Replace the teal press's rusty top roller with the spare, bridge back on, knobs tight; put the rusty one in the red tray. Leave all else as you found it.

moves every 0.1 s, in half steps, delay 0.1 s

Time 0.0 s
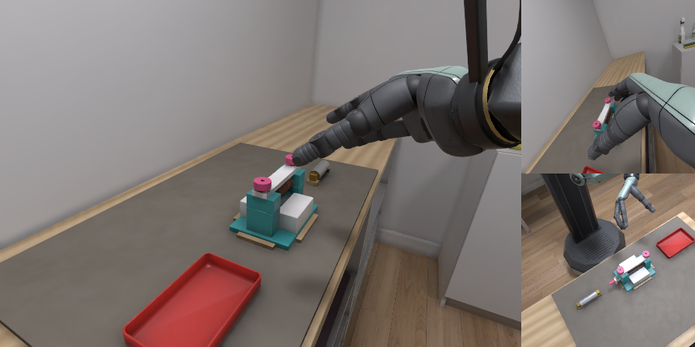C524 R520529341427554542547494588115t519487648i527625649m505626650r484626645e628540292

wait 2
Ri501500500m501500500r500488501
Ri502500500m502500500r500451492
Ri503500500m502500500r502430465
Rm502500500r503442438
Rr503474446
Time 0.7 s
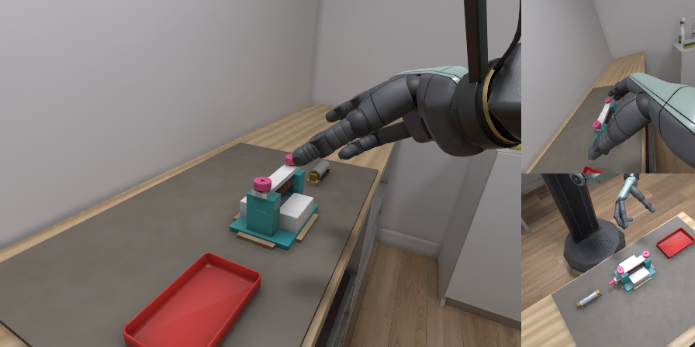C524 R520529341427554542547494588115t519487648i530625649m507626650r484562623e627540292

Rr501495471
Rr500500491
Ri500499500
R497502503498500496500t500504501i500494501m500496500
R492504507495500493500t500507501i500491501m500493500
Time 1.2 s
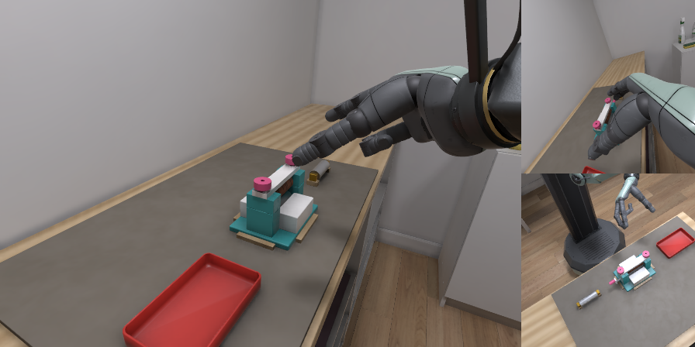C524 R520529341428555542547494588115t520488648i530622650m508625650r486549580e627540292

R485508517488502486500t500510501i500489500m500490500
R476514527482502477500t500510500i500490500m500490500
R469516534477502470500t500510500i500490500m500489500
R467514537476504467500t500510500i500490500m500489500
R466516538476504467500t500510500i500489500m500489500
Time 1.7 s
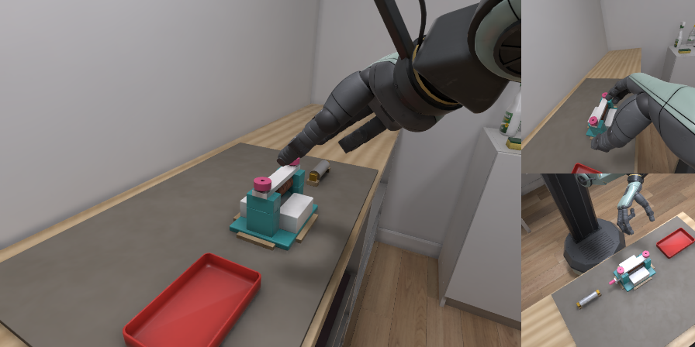C524 R514534348443576532548499588084t520504649i530605650m508608650r486549580e609535296

R466518538476504469500t500510500i500496500m500495500
R465520540476504469500t500504500i500497500m500495500
R463524541479506470500t500503500m500496500
R464526538482506473500t500505500i500497500
R467526535483504474500t501524497i500488499m500489498r500500497
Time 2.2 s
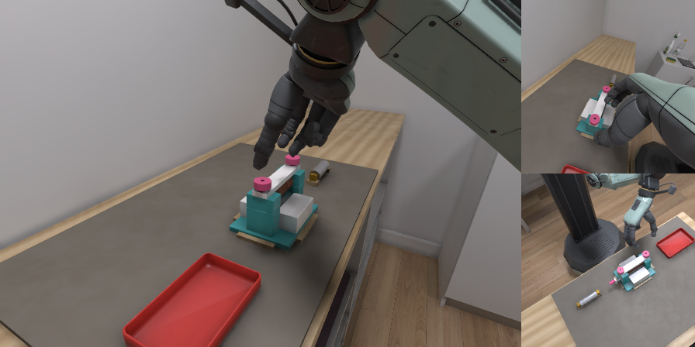C524 R505541358470594516553502585066t520513649i530598650m508599650r486549580e587523305

R476522527485504480500t500501500i501500500m500499500r500499500
R486514519490502487500r500500501
R494508507495500493500i500506500
hold
hold
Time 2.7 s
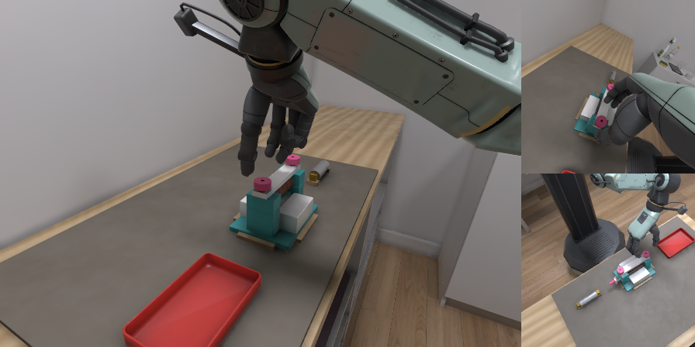C524 R501545362482598509554503584064t520515649i531598650m508598650r486549580e578515309

hold
R498502501500500500500t500502500
R499510503498500494500t500506500i500496500m500496500
R499518503495500489500t500509500i500493500m500493500
R498524501494500485500t500511500i500490500m500490500
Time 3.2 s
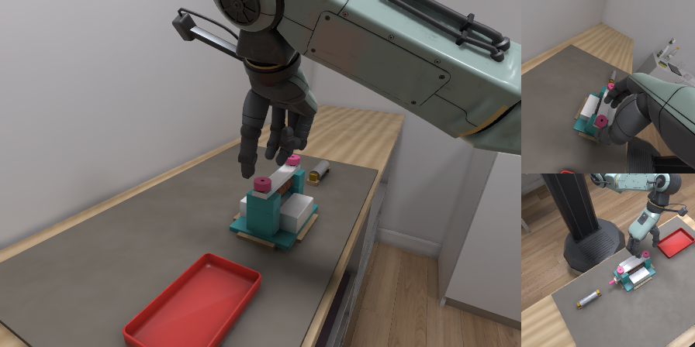C524 R501547362486599507554502584055t520520649i530594650m508594650r486549580e577514310

R498526501492500486500t500511500i500489500m500489500
R497524503492500486500t500510500i500489500m500489500
R499522503495500487500t500510500i500489500m500489500
R498516501496500491500t500506500m500493500
R499512498495500493500t500505499i500498500m500497499r500500499
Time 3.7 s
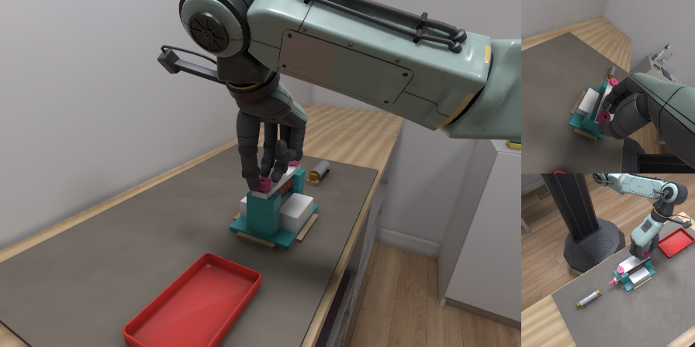C524 R501553363498600502555500584027t520533649i531579650m508579650r486549580e572509312

R500506500t501511497i499497499m500496498r500500496
Rt501519493i499493497m500493496
R501502502t501519494i499491497m500492497r500500496
R501502502500498500500t501521494i499489497m500490497r500500497
R501500502500494500500t501520494r500500497
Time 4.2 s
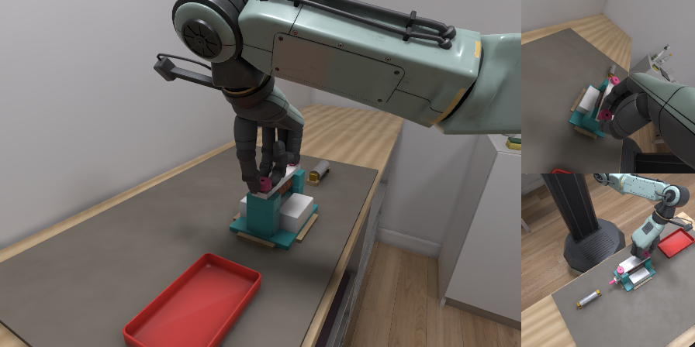C524 R501555362500600500554500584021t520536648i531576649m508576649r486549575e571507313

R501500502500486500500i499490498r500501497
R501500502500468500500r500501497
R500502500500450500500m499492497r500501497
R500502500500434500500
R501502502500424500500i498491497r500501497
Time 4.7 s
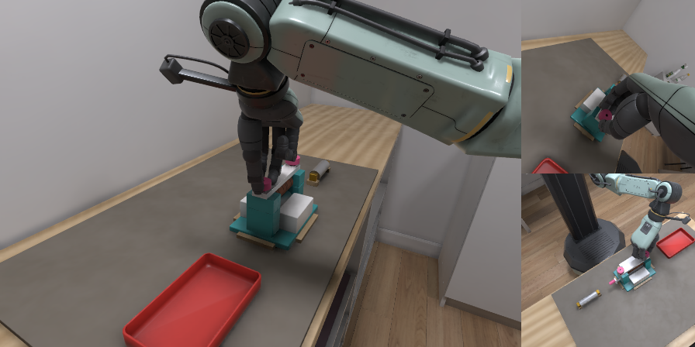C524 R501554362500600499527500596021t520536648i531576650m508576649r486550570e577514311

R501502502501422502500
R501502502501420502500
R501502502501422502500
R501502502501424502500
R501502502500426500500
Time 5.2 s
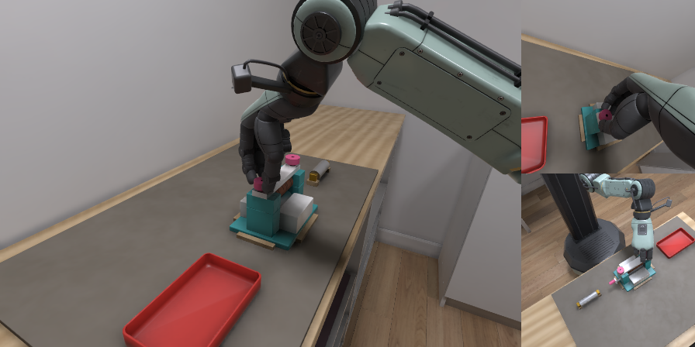C524 R501554362500600500448500585021t520536648i530576649m507575649r486551568e596528311

R501502502498428501500
R501502502499428503500
R501502502499430503500
R498502501498430501500
R498502501498430501500
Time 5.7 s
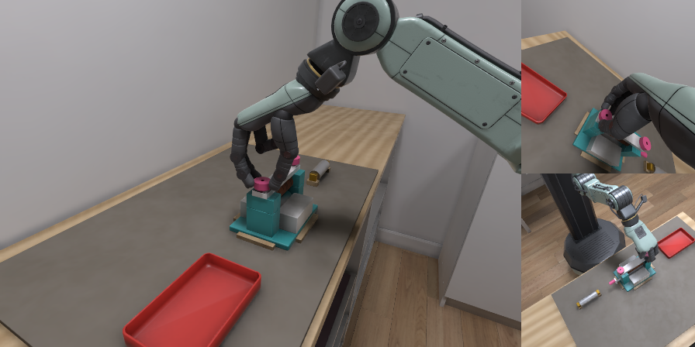C524 R502554362500600501408500539021t520536648i530576649m507575649r486551568e601529316

R498502501498428501500
R498502501500426500500
R498502501500424500500
R498502501498422501500
R498502501497420499500
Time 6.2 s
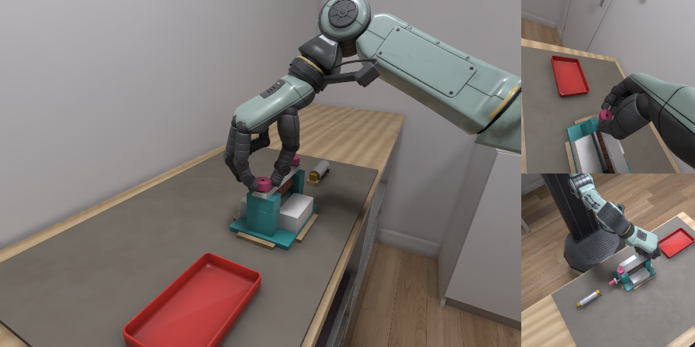C524 R502555363500600501405500470021t520536648i530576649m507575649r486551568e597523327

R498502501497422499500
R498502501497426499500
R497500499498432501500
R499500498500436500500
R499500498499442498500
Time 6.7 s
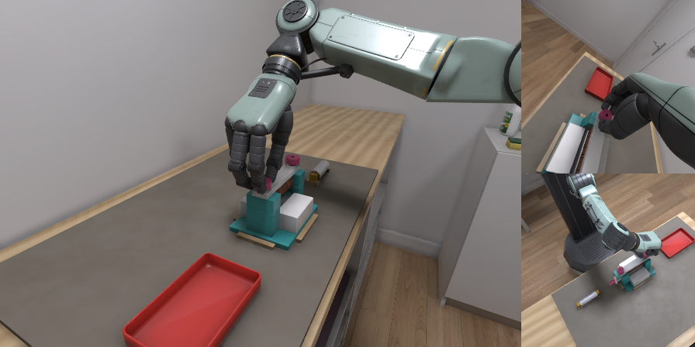C524 R502554363499600500452500412021t520536648i530576649m507575649r486551568e581503341

R497502499499450498500
R499502498500458500500
R499500498500462500500
R497502499499470498500
R499502498499478498500
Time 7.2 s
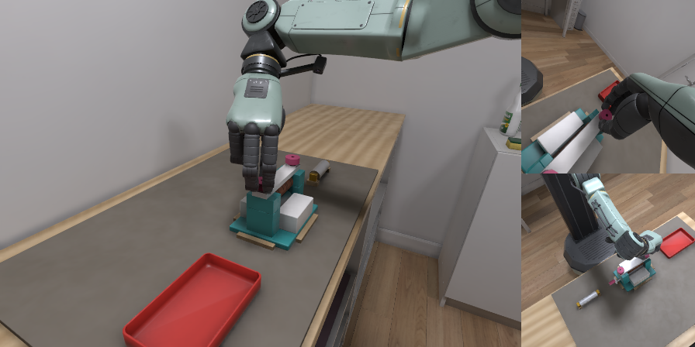C524 R501555363500600500489500401021t520536648i530576649m507575649r486551568e569483346

R499500498500486500500
hold
hold
Rt502518494i499491497m500493497r500501499
R499502498500504500500t501508498i500496499m500497499r500501500
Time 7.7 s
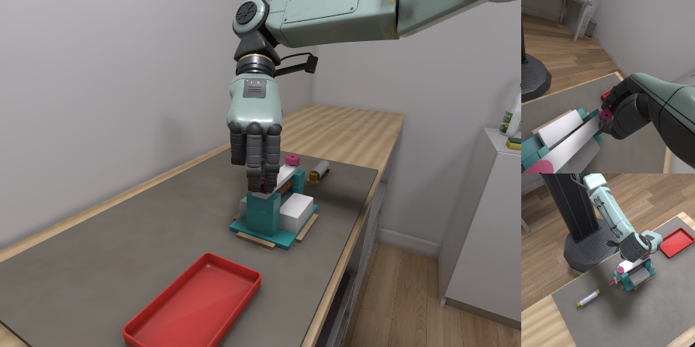C524 R501554363500600500496500400021t520536648i530576649m507575649r486551568e567478347

R499502498500514500500t500499500i500501500m500501500r500499500
R499502498500522500500r500499501
R500502500500530500500m500501500
R500500500500540500500t501500500i500501500m500501500
R502500499500548500500t500499500i500502500m500502500
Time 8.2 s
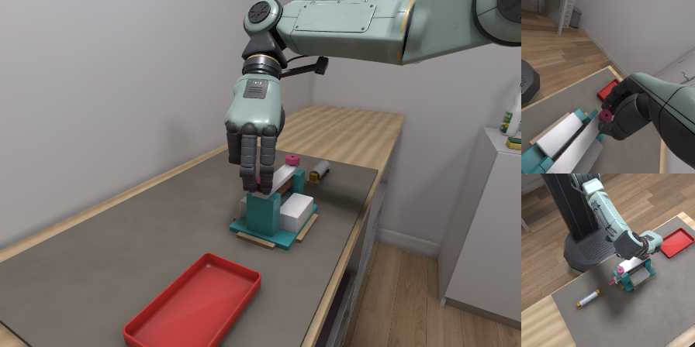C524 R501555363500600500472500404025t519533648i531577650m507577649r486551568e575494344

R502500499500554500500t501497500i500504500m500504500
R502500499500558500500
R502500499500564500500i500502500
R500500500500570500500t500499500i500501500m500502500r500499504
R500500500501576502500r500499506
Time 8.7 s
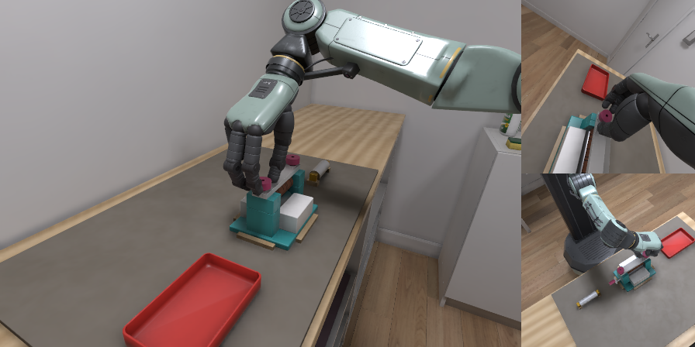C524 R501555363501600500428500431031t520530648i531581650m507581649r486550568e586510338

R500500500501578502500i500501500r500499507
R502500499500576500500r500499507
R499500498500576500500r500499505
R499502498500574500500
R500502500502572499500m501501500
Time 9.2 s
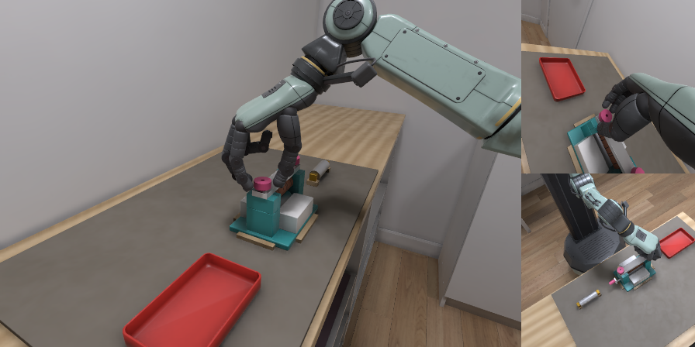C524 R501554362500600499400500498033t520530648i531582650m507582649r487548579e598525325

R500502500502572499500r500500501
R500500500502570499500
R500500500502570499500
R497502499502570499500
R497502499502572499500
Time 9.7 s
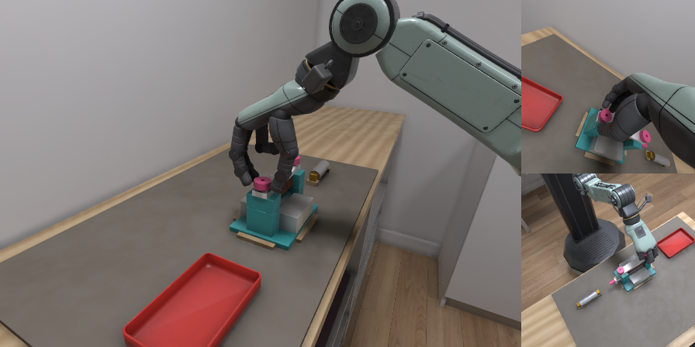C524 R501555363499600500426500567033t520530648i531582650m508583649r487548580e600529313

R500500500501572497500
R500502500501572497500
R498500501501574497500
R500500500499578498500
R499500498499580498500
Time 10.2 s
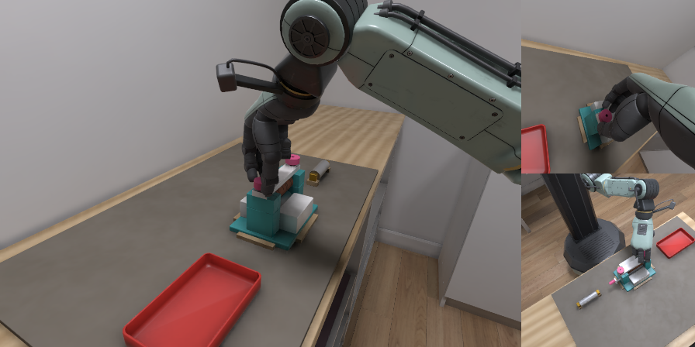C524 R501555363499600500489500599033t520530648i531582650m508583649r487548580e589523310

R499500498500580496500
R500500500500578496500
R500500500499570498500
R500498500499558498500
R500496500499538498500
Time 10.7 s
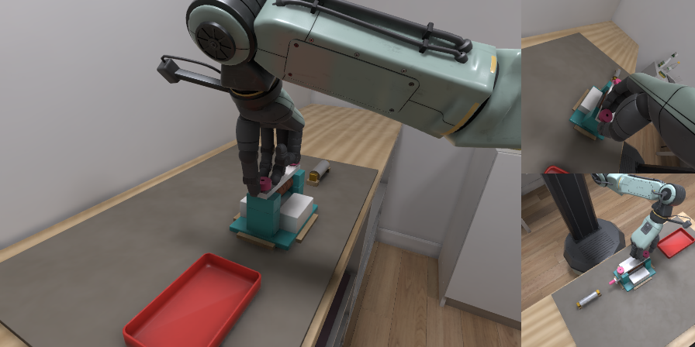C524 R501555363499600500551500586033t520530648i531582650m508583649r487548580e574511312

R500498500499516498500
hold
hold
R501498497t499501500
R501498497500498500500t499504500i500496500m500496500
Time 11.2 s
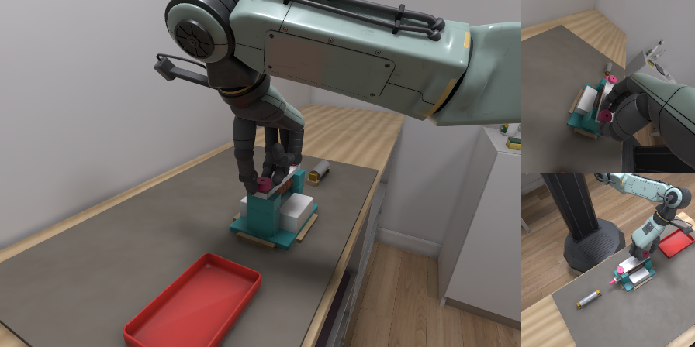C524 R501554362500600500561500579033t520530648i531582650m508583649r487548580e569505313

hold
R500500500500498500500t500504500
R500500500500494500500t500504500i500496500m500496500
R500500500500486500500t500499500
R500500500500468500500t500503499i499500500m499500500
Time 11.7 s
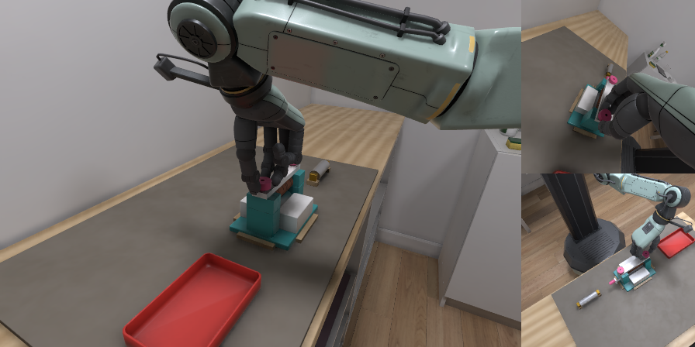C524 R501554362500600500557500582025t519534649i531577650m508577649r487548580e570506313

R500500500500450500500t501509498i499498499m500499499r500500497
R500500500500436500500t501514496i499496498m500497498r500500496
R501500502500426500500t501514496i500494498m500495498
R503500501501422502500t500512497r500500497
R501500502501422502500t500512497i499493499m500495499r500500497
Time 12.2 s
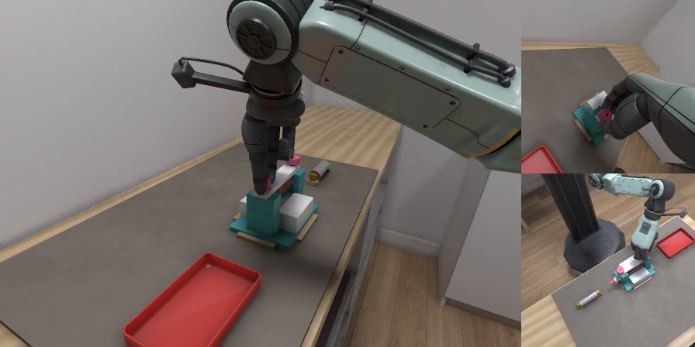C524 R501555362501600500496500600022t520536648i531577649m508577649r487548575e586521310

R501500502499422503500r500500497
R501500502499422503500t499512497r500501497
R501500502501426502500r500501497
R500500500500428500500
R498500501498428501500r500501497
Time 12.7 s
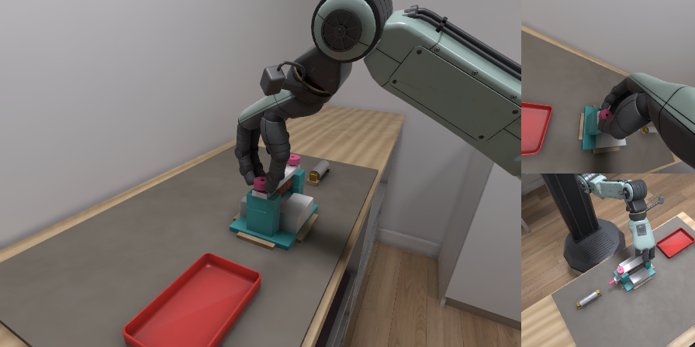C524 R502554362501600501430500572022t520536648i530577650m508577649r487549571e599529312

R499500503498430501500
R501500502498430501500
R500500500498430501500r500502499
R498500501498430501500
R498500501498428501500
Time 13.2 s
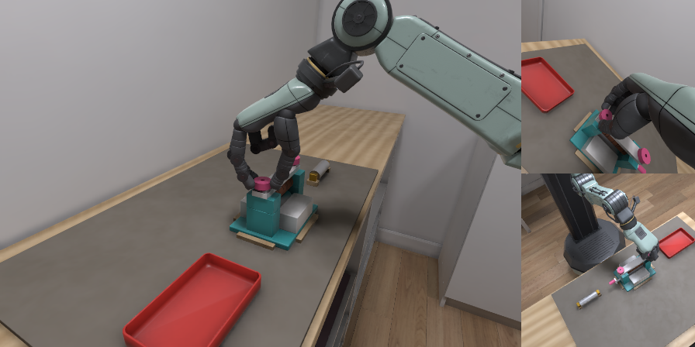C524 R502554362500600501401500512022t520536648i530576650m508576649r486552568e600527321

R500500500498426501500
R498500501497424499500
R498500501497422499500
R500500500498422501500
R499500498500424500500
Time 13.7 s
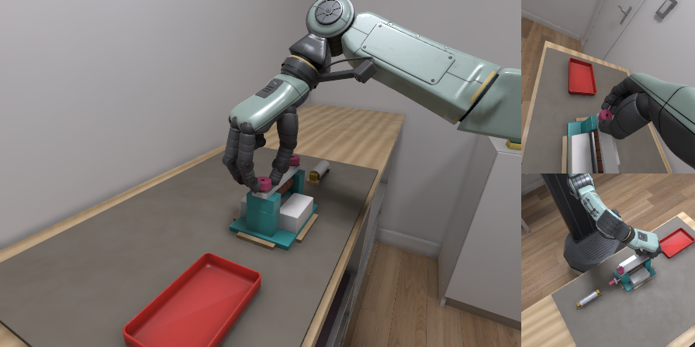C524 R502554363500600500419500442022t519536648i530576650m508576649r486552568e591516334

R499500498500428500500
R499500498499434498500
R499500498499440498500
R499500498500446500500
R499500498500454500500
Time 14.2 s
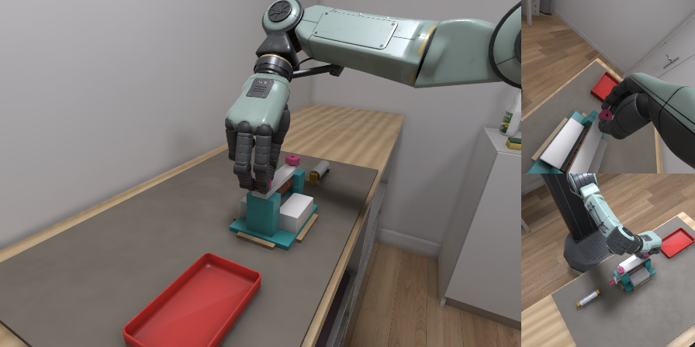C524 R502554363499600500468499405022t519536648i530576650m508576649r486552568e577497343

R498500496501460497500
R498500496501468497500
R499500498502476499500t499514496i500495498
R501500497502486499500
hold
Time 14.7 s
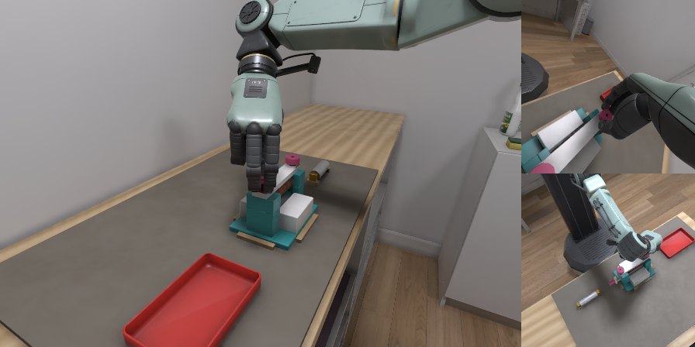C524 R501554363499600500494500400022t519535648i531576649m508576649r486552568e569483346

hold
Rt500512497i499497499
R498500496500504500500t500505499i500499500m500498500
R498500496500514500500t500499500i500501500m500501500
R499500498502526499500
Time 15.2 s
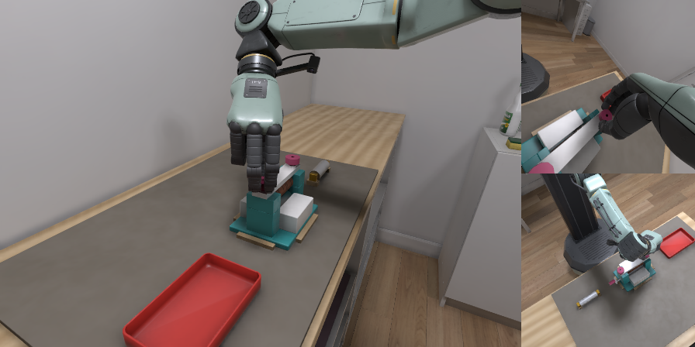C524 R501554363499600499490499400024t519534649i531576649m508577649r486552568e570485346

R499502498501538497500i500501500
R501502497499546498500t500500499i500501500m500501500
R502502499500552500500t501499500i500502500m500503500
R502502499500556500500t501498500i500503500m500504500
R502500499500562500500
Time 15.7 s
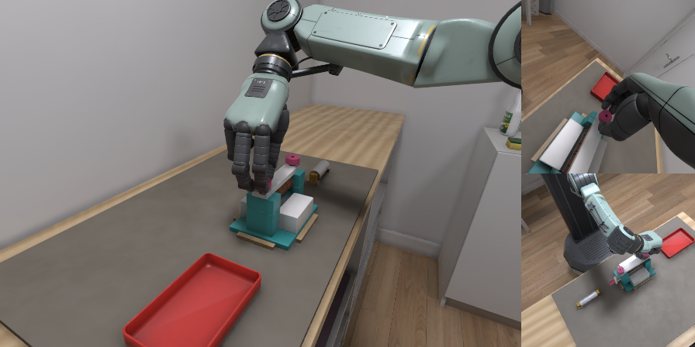C524 R501554362500600500453500412028t519532648i531578649m508579649r486552568e579501342

R500500500501566502500i500502500r500498503
R500502500501572502500i500502500m500501500r500499506
R500502500500578500500r500499506
R500502500500578500500r500499506
R502502499500576500500i500501501m500501501r500498505
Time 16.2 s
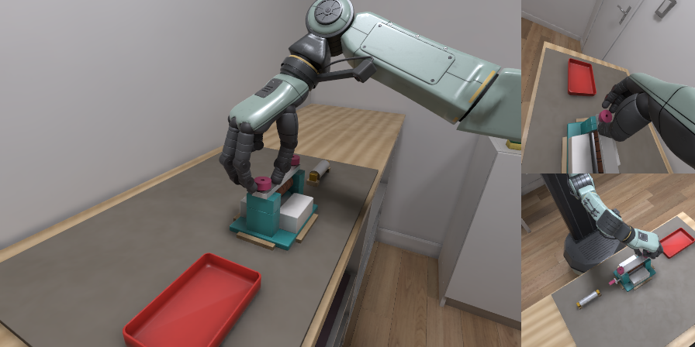C524 R501554362500600500405500469033t519530649i531582649m508582649r487550575e595522329

R500500500500574500500r500498505
R500500500502572499500
R499502498502572499500
R499502498502570499500
R500502500502570499500
